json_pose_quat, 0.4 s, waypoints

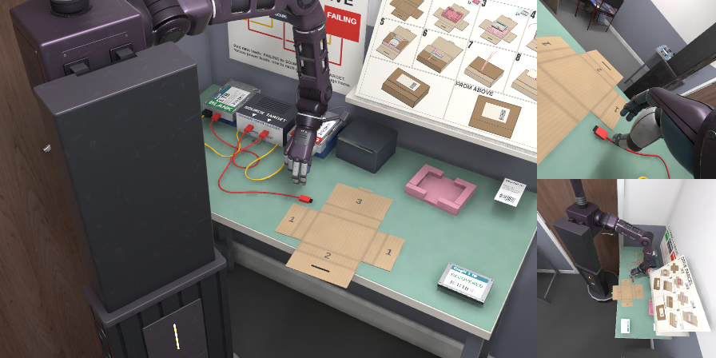R -3 -450 82, 0 0 -100, -53 84 0, 30, tips 12 18 104, 20 60 105, 5 60 105, -8 34 55, -18 33 50. Base. Camera -960 296 1138, 62 -42 -66, -57 -82 -1
{"arm": {"position": [-0.003, -0.450, 0.082], "rotation": [0.000, -0.278, 0.960, 0.001], "gripper": 0.030, "thumb": [0.012, 0.018, 0.104], "index": [0.020, 0.060, 0.105], "middle": [0.005, 0.060, 0.105], "ring": [-0.008, 0.034, 0.055], "little": [-0.018, 0.033, 0.050]}, "base": [0.000, 0.000, 0.000]}

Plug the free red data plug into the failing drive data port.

{"arm": {"position": [0.001, -0.454, 0.012], "rotation": [-0.001, -0.265, 0.964, 0.000], "gripper": 0.029}}
